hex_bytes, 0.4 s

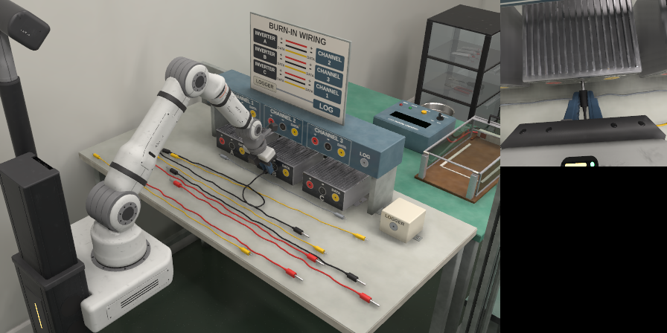R 56 1123 1785, 30 90 31, 71 0 -70, 14. Camera 1173, 0 53 85, 100 1 0

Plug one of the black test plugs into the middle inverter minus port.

8B47FF862800800800FFF
